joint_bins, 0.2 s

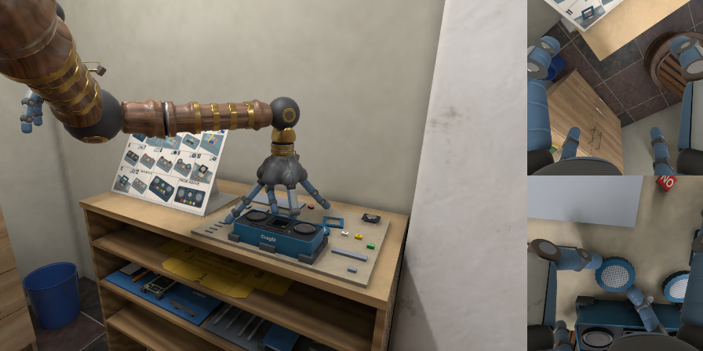R joints -40 64 91 96 116 91 -93, 687 -327 19, 1 0 -100, -78 -62 -1, 58, tips 0 -39 169, 144 0 159, 0 39 170, -146 0 158. L joints 61 99 -91 116 -82 85 -35, 609 297 262, 0 0 -100, 0 -100 0, 195, tips 0 110 179, 110 0 179, 0 -110 179, -110 0 179. Torso joints 411. Camera -52 -509 373, 91 29 -29, 30 -95 1

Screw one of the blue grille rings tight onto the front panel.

128 128 128 128 128 128 128 52 128 131 123 128 128 128 128 126 125 128 128 128 128 128 128 128 128 128 128 255 128 128 128 128 128 128 128 128 128 128 128 128 128
